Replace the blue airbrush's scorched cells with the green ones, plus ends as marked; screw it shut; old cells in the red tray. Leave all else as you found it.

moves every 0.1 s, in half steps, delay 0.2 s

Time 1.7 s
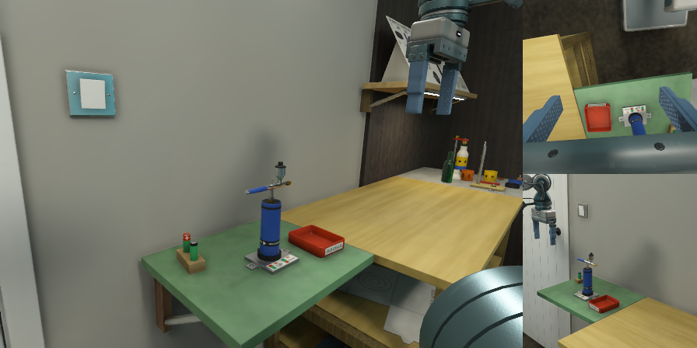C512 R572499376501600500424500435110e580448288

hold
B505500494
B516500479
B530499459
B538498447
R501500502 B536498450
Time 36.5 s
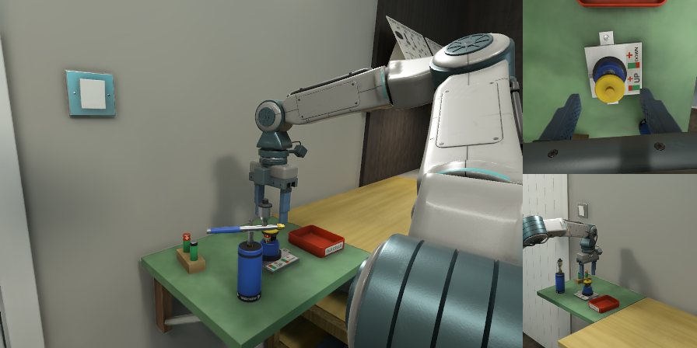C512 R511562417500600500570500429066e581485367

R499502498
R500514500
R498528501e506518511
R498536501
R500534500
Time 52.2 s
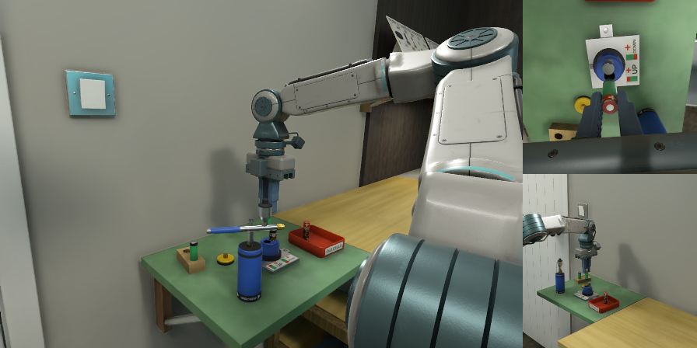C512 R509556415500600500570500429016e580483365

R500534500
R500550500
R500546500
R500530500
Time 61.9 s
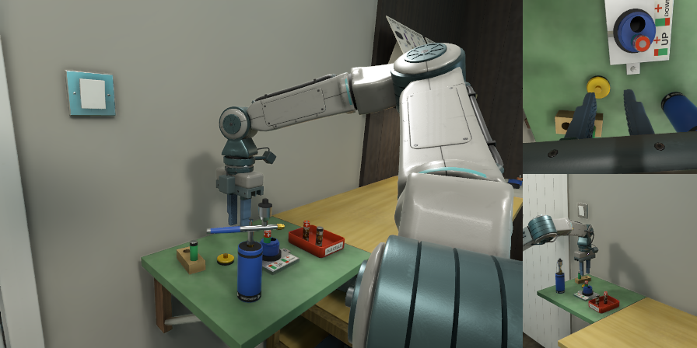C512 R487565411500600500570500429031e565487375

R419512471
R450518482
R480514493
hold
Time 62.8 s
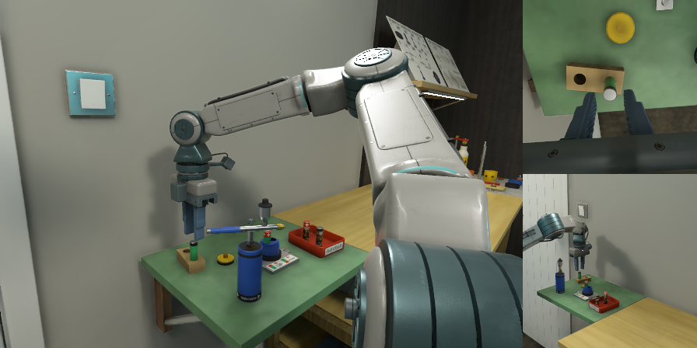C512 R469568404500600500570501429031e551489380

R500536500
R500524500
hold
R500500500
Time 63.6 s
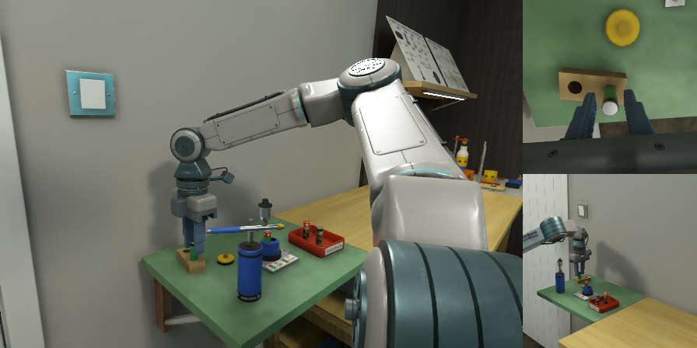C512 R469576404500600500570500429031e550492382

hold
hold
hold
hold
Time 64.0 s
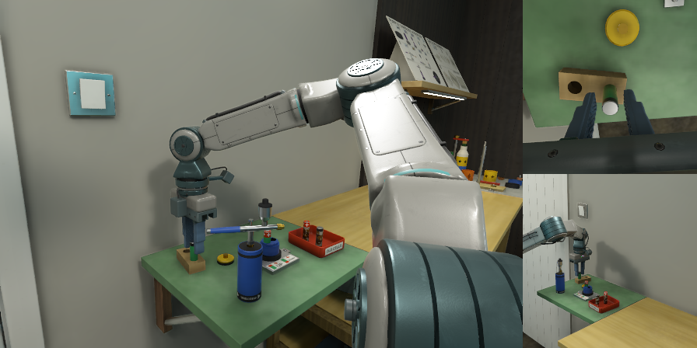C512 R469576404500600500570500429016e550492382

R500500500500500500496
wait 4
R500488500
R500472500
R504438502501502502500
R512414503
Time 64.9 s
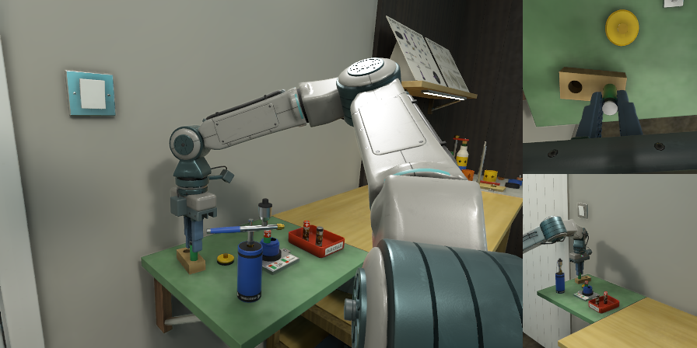C512 R469574404500600500570500429016e550491381

R540412513500500500500
R565432521
R591462532
R605484534e582502477
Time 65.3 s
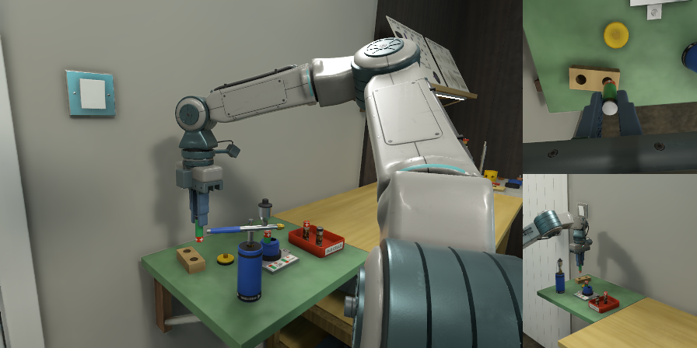C512 R476558407500600500570500429016e557484376

R609498536e582508477
R609502536
R606500536500500500500
R598500532
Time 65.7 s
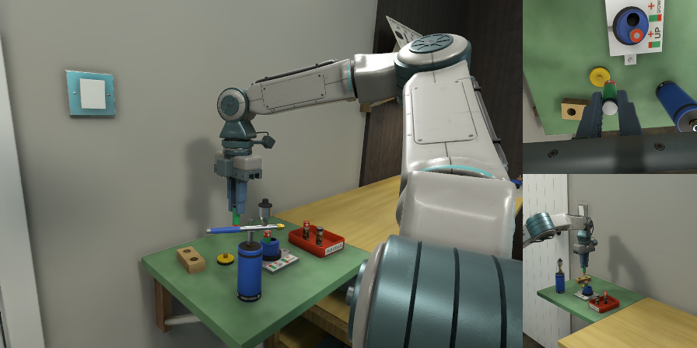C512 R497556414500600500570500429016e573484371

R575500524
R545500514
R518500507
R507500502
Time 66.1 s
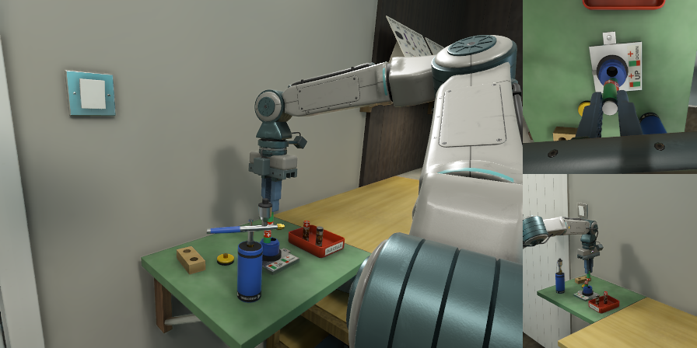C512 R513556419500600500570500429016e582486366

hold
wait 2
R497506500
R497514500
R499534498
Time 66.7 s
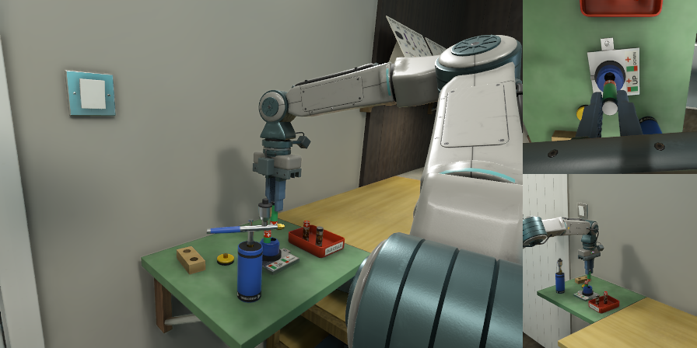C512 R513556419500600500570500429016e582486366

R500550500
R500546500
R500528500
R499510498
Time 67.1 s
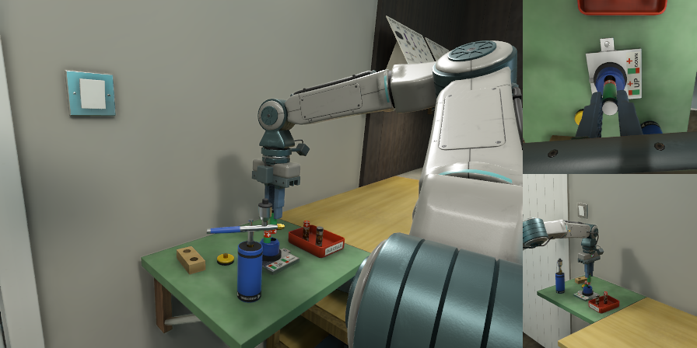C512 R513564419500600500570500429016e583489368

hold
hold
hold
R500504500
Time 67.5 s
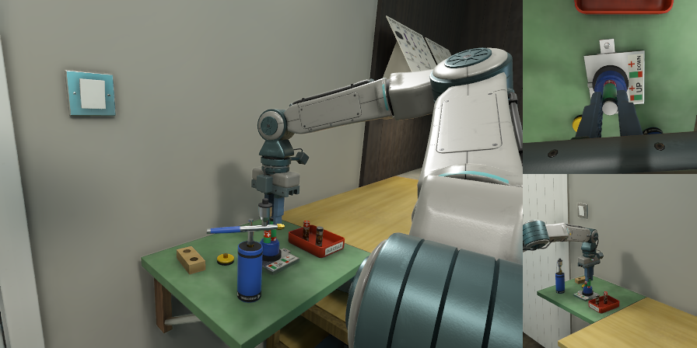C512 R513566419500600500570500429016e583489368

R500512500
R502526499
R500536500
R500534500
R500522500
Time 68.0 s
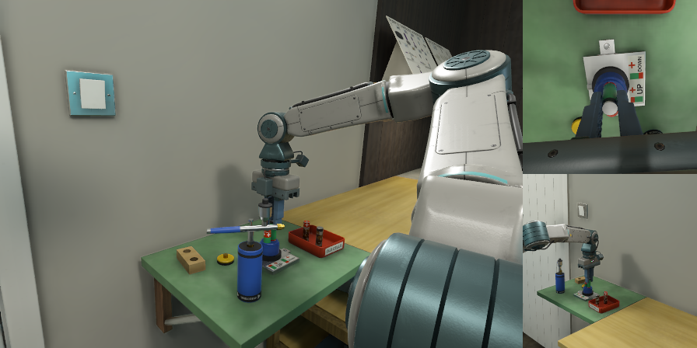C512 R513570419500600500570500429016e583491369

R500510500
hold
hold
R500500500500500500515
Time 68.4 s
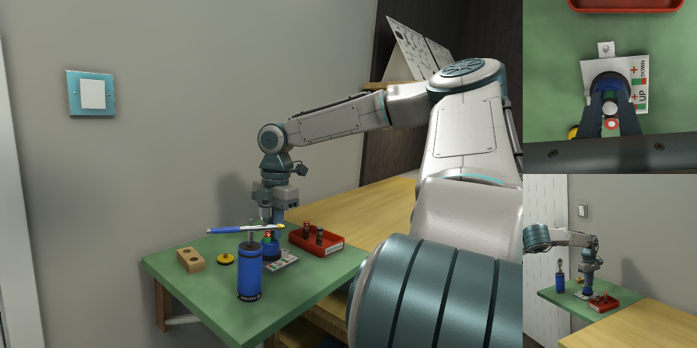C512 R513574419500600500570500429016e583493370

hold
hold
R500500500
R500494500
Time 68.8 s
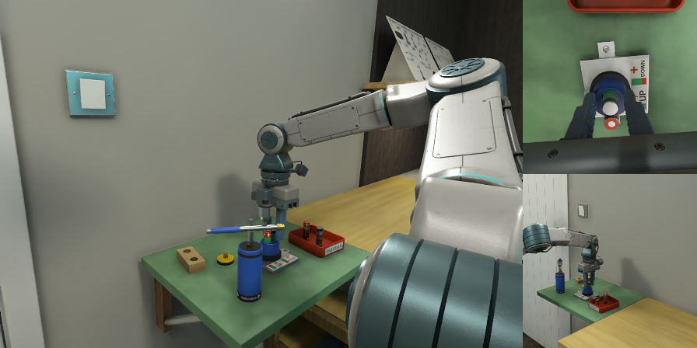C512 R513574419500600500570500429031e583493370

R500480500
R494466499
R483454497
R458460491500500500535
R427478485
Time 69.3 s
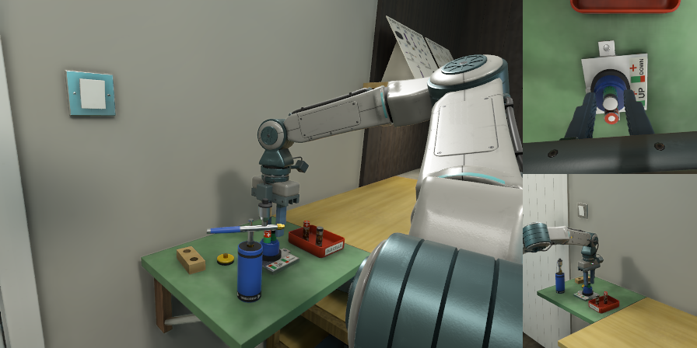C512 R513569419500600500570500429031e582490369

R405494479
R395500478
R409506481
R432520486
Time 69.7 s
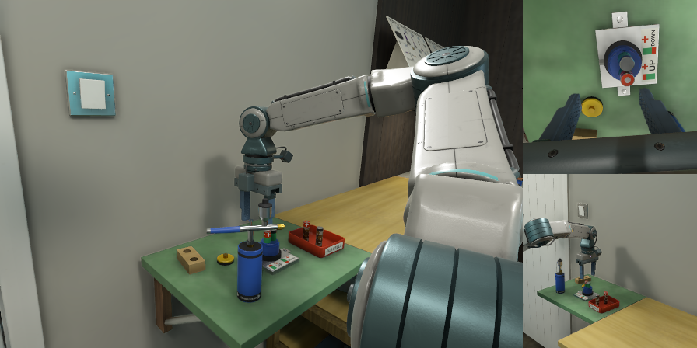C512 R498565416500600500570500429066e571488374

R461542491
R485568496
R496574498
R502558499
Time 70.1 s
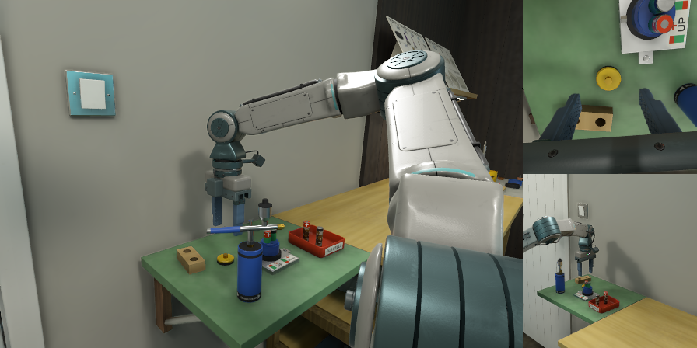C512 R485570413500600500570500429066e563491379

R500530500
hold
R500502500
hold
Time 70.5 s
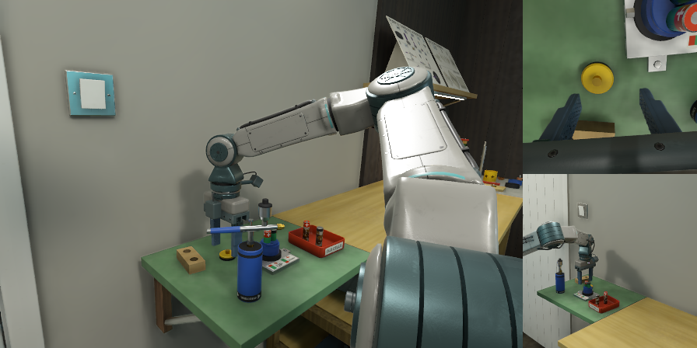C512 R485581413500600500570500429066e563495381

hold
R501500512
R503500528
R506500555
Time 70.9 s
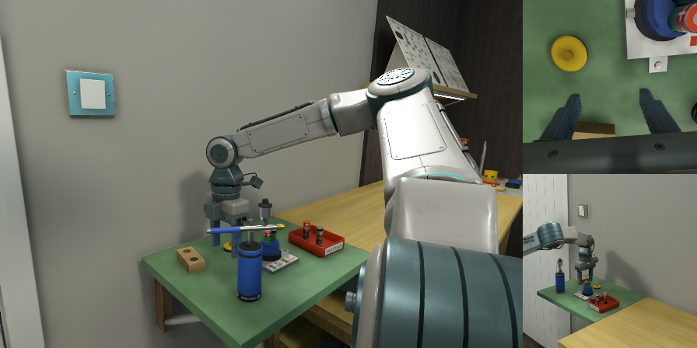C512 R485581414500600500570500429066e563495381

R507502574
R507502567
R506500545
R503498520
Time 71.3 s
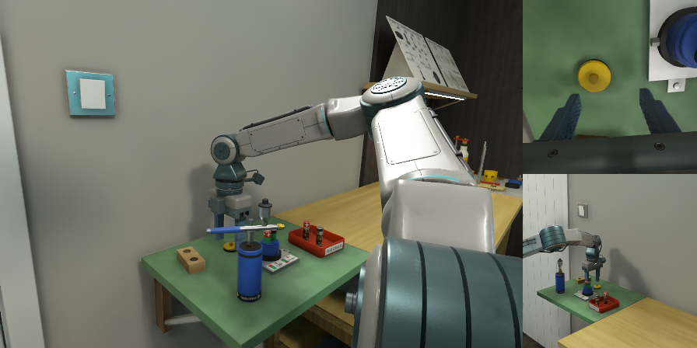C512 R487581426500600500570500428066e561500384

hold
hold
hold
R500512503
R499524506
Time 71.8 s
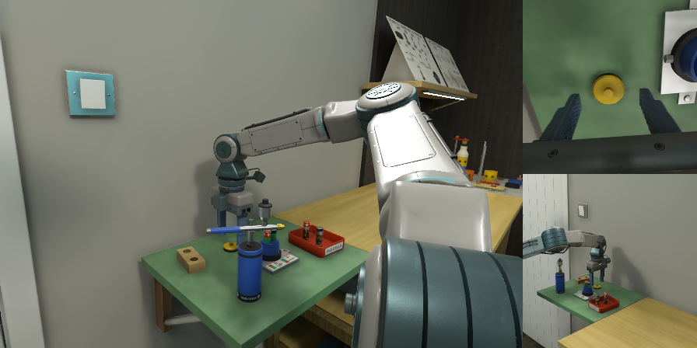C512 R487581429500600500570500429066e560501384

R499534506
R500532503
R501520502
hold
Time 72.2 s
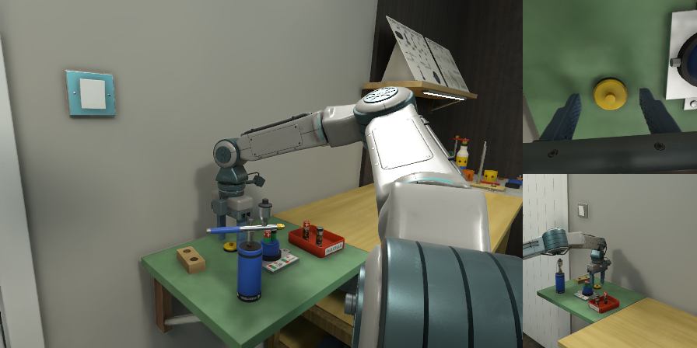C512 R487586429500600500570500429066e559504386

R502500499
R500500500500500500471
hold
R500500500
hold
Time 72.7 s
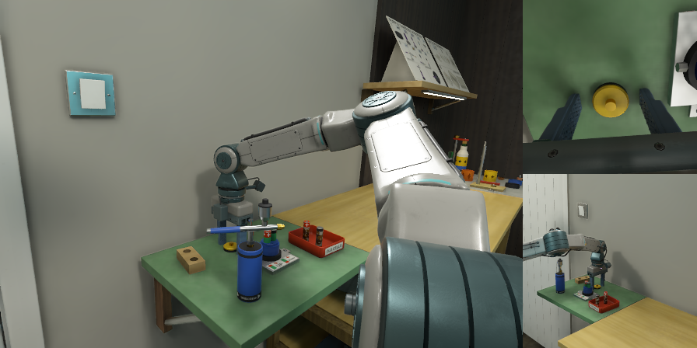C512 R487587430500600500570500429066e560504386

hold
hold
hold
hold
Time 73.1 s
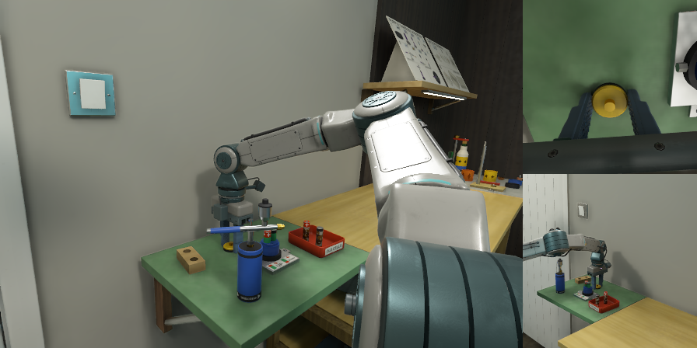C512 R487587429500600500570500429039e560504386

R500500500500500500496
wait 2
R500488500
R500470500
R500436500
R502408499
R508404497
R517420490
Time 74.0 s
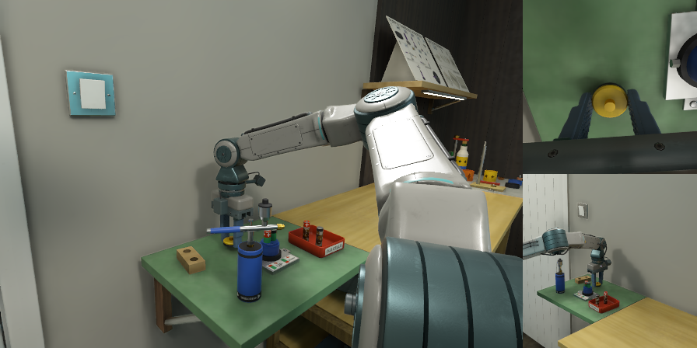C512 R487579430500600500570501429039e560499383

R547452476
R576478461
R597496453
R594500453e586484449
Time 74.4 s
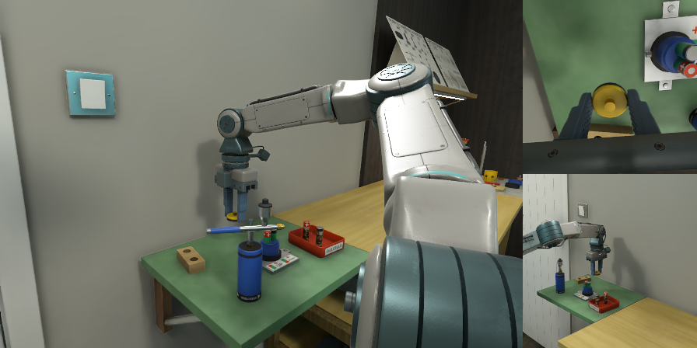C512 R493565426500600500570500429039e568491377

R573504464
R545506477
R518506491
hold
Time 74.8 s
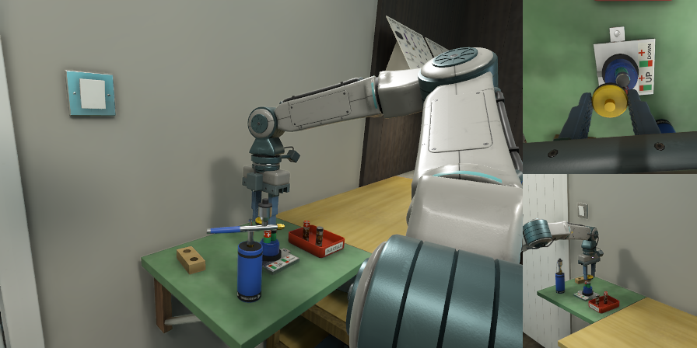C512 R510565418500600500570501428039e582489368

hold
hold
hold
hold
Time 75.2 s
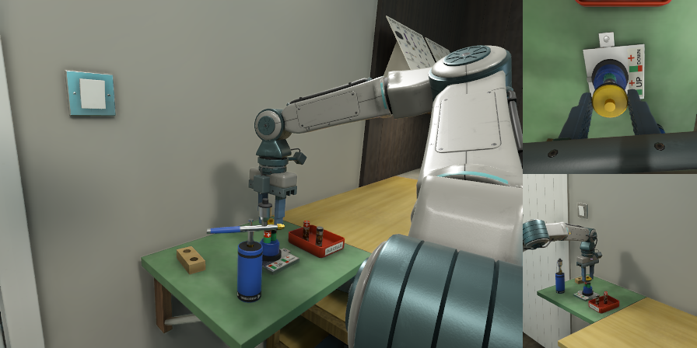C512 R511566417500600500570500429039e582489368

R500502500
R500506500
R500510500500498500500
R500514500
R500514500
R500514500
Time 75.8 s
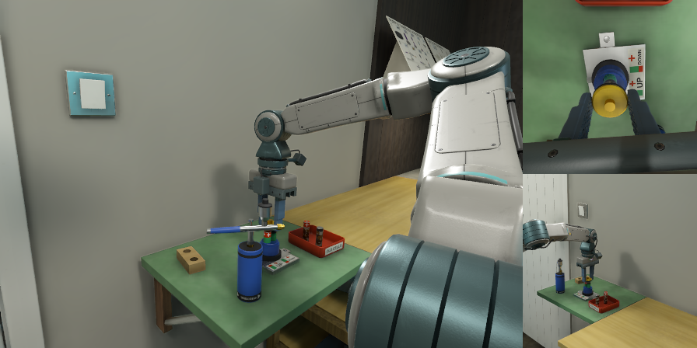C512 R511567417500600500571500429039e582490369

R499510498
hold
hold
R500500500
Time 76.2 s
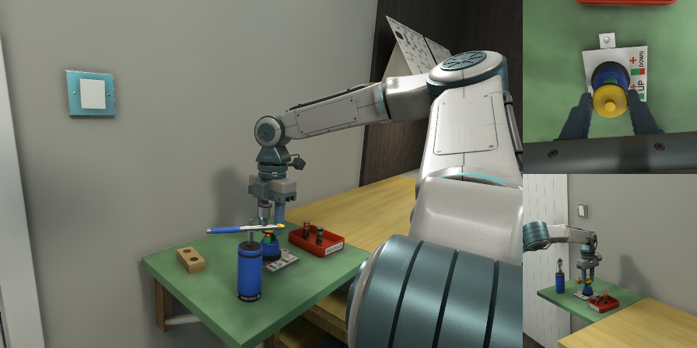C512 R511570417500600500571500429039e582490369

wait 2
R500500500500500500527
R500498500
R500488500
R500470500
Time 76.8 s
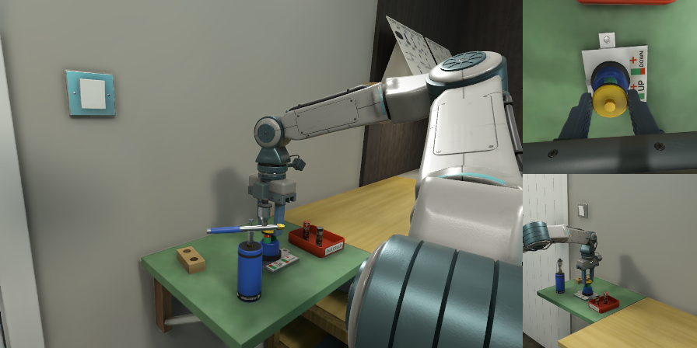C512 R511570417500600500571500429057e582490369

R500438500
R500408500500502500500
R499386496502506499500
R495384484500514497529
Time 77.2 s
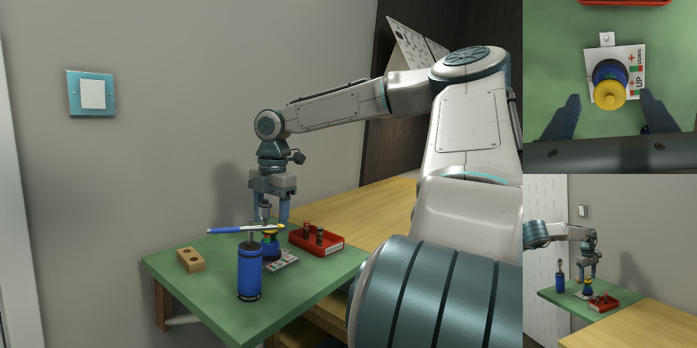C512 R511561417500600500571500429066e582486366

R487394452504534495500
R477410422506558491500
R471442397507576485500
R468472389505582484500
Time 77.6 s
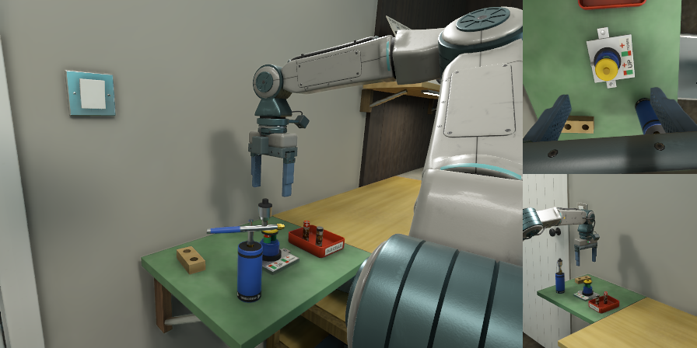C512 R510540411502600502558500419095e577471355

R469494391504584482500
R473500396501580484500
R479506421499560488500e451462457
R487512452498536494500e471482481
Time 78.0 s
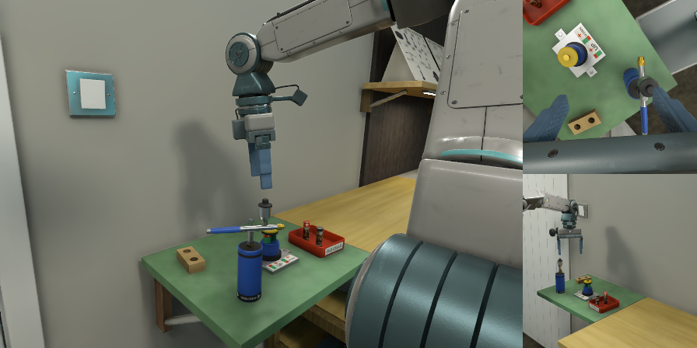C512 R503534390515599501506501400095e564455339

R495510479498516497500e488494497
hold
hold
hold
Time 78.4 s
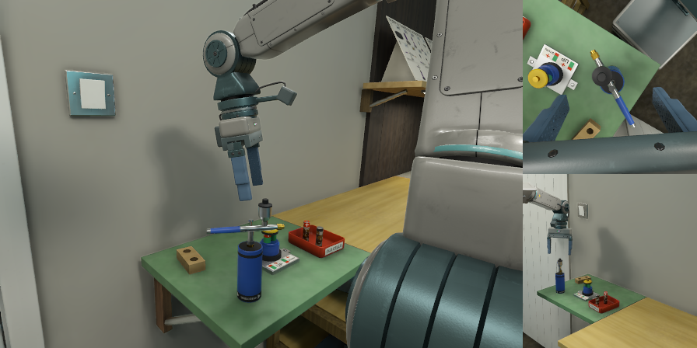C512 R501536380519598497482500402095e560452336

R501510502500502500500
R503524500
R502550499
R502570499
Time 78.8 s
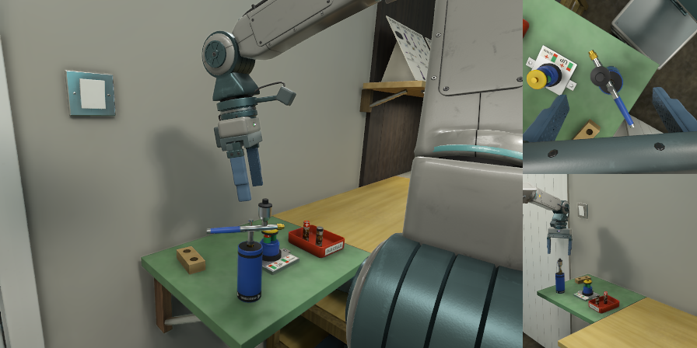C512 R501537381519598497481500402095e560453337

R500586500
R500590500500500500473
R500588500
R500582500
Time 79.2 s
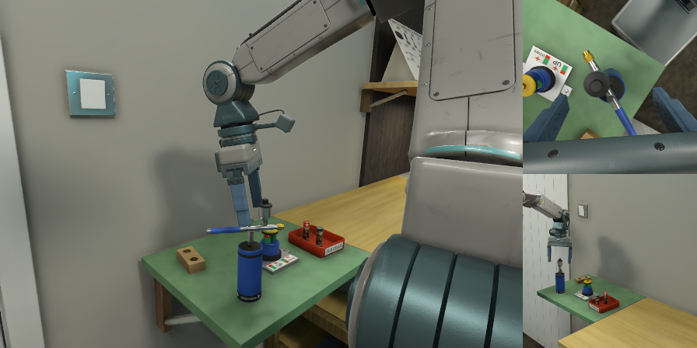C512 R501551381519598496481500402095e559456345

R500560500
R500536500
R500514500
hold
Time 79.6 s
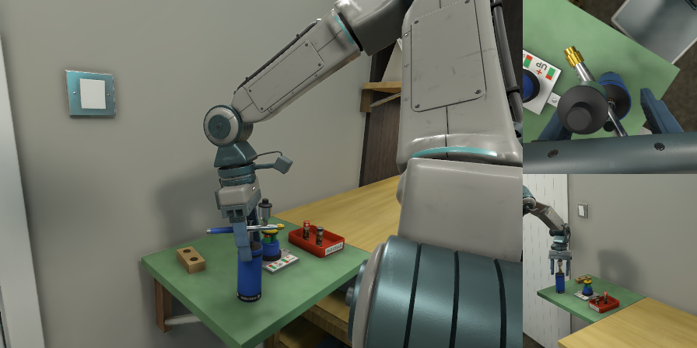C512 R501566381519598496481500402068e558461353

R500500500
R500500500501500502460
R500500500500500500460
R500500500500500500460
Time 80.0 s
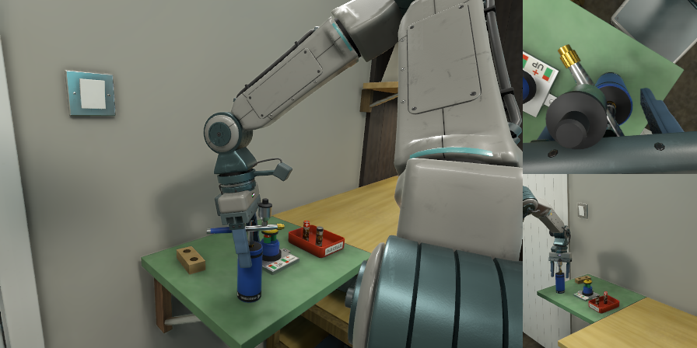C512 R501567380519598496481500402067e558461353

R500500500500500500490
R500500500500500500490
R500500500500500500490
hold
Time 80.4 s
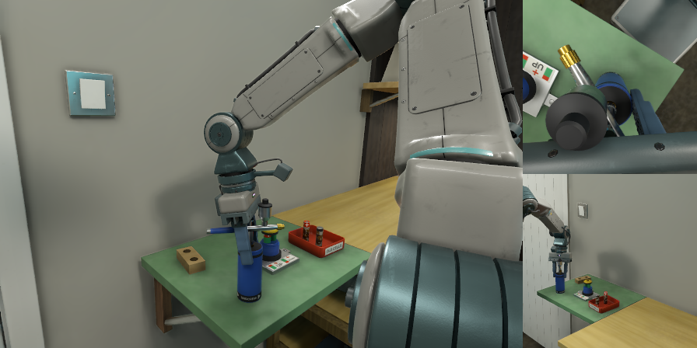C512 R501567380519598497481500402045e558461353

hold
hold
hold
R500486500
R498470501
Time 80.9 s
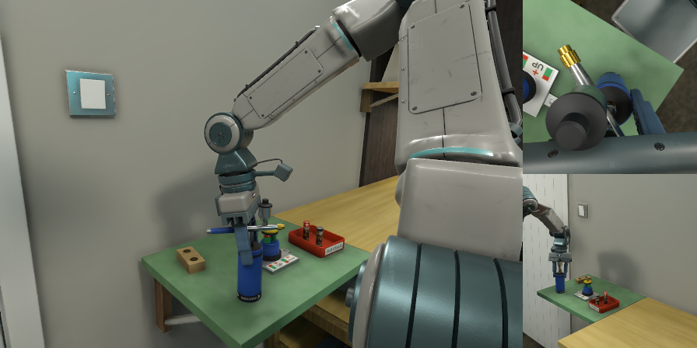C512 R501567380519598497481500402045e558461353

R498436501
R500408500
R500392500
R501400502500494500500
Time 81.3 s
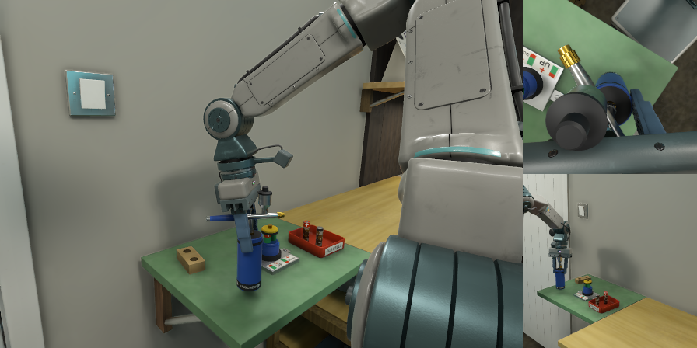C512 R501556381519598497481500402045e559457346

R503430515500470500500
R509462528500442500500
R512488543500414500500
R514498549500396500500
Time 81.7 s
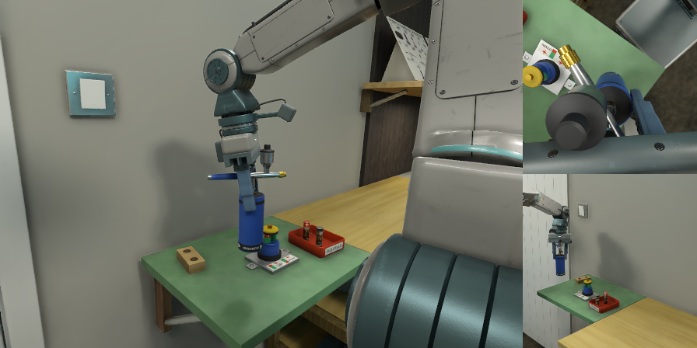C512 R502541383519598501501500400045e563455341

R515500551500388500500
R515500554500386500500
R515500554500386500500
R515500554501386502500
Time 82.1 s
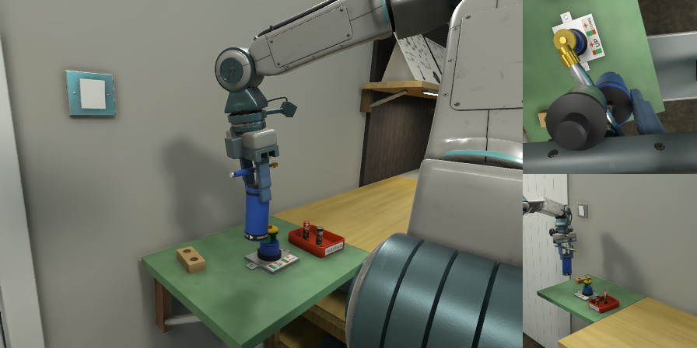C512 R505541393514598513568500427045e574464349

R515500554501386502500e569580539
R514500552500386500500e563586541
R514500552500386500500e553588541
R514500552501386502500e543588538
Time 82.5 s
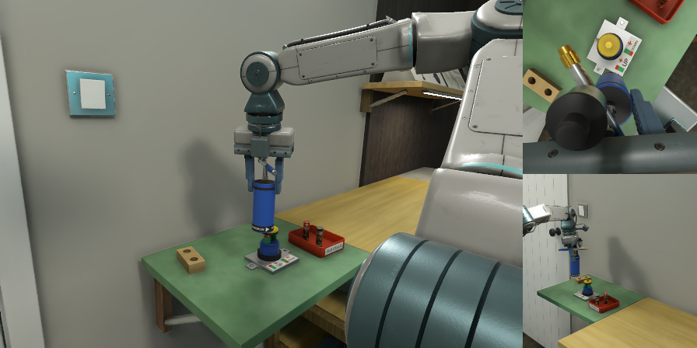C512 R508541404500598519600500497045e588480357

R514500552501388502500e533586538
R513502548501396502500e519578536
R509504536502422499500e509556528
R505506521502452499500
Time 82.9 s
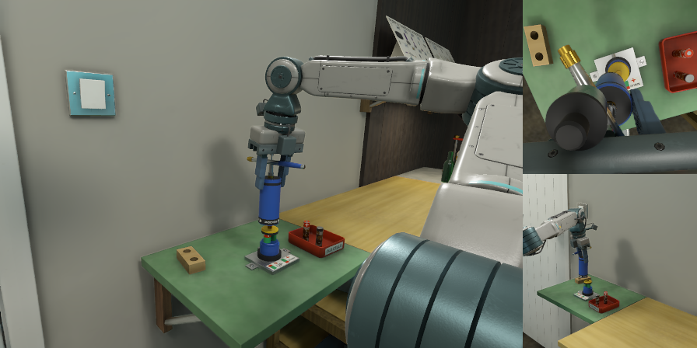C512 R510541414487598514575501567045e594497365

R502504509502478499500
hold
hold
hold
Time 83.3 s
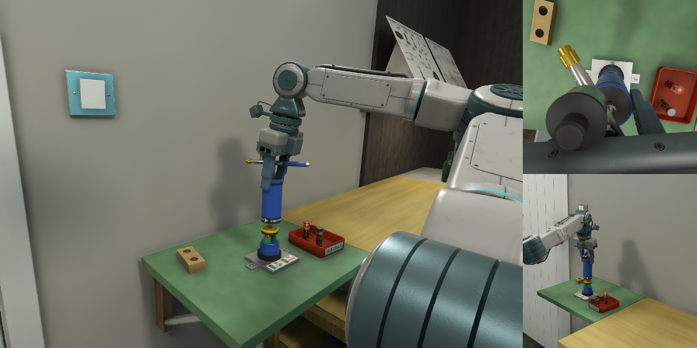C512 R511542417485598511558500581045e595502367

hold
R498500501
R497510502
R496524501
R497534500
R499540498
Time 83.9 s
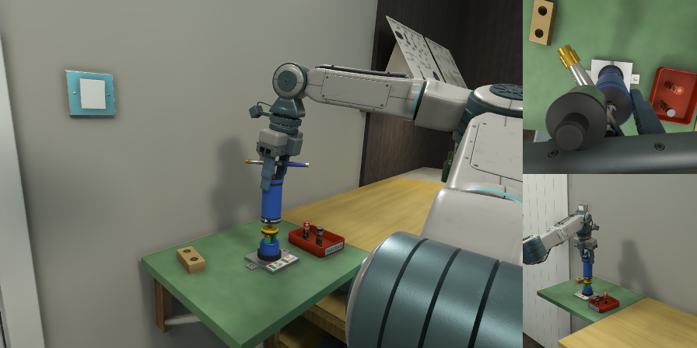C512 R511544418485598511558499581045e595502368

R500542500
R500542500
R500532500
R500520500e503500498
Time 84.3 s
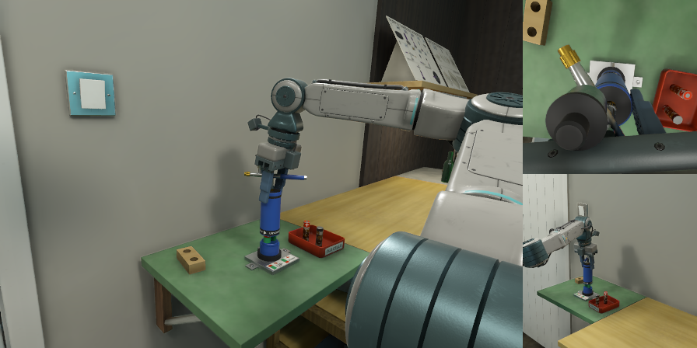C512 R511552418485598511558500581045e596506368

Re502494496
hold
hold
R500502503500516500500
